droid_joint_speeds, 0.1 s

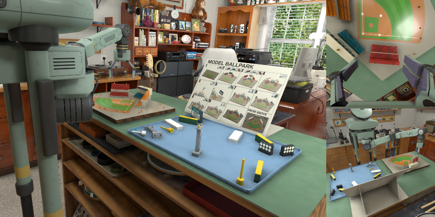R joints -70 108 80 51 82 108 147, 696 431 136, 0 0 -100, -74 67 0, 110. Torso joints 607. Base. Camera -66 -699 349, 67 69 -27, 73 -68 5

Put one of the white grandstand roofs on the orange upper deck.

[-0.23, 0.01, -0.14, 0.95, -0.26, -0.08, -1.68, 0.09, 0.000, 0.000, 0.000, 0.00]
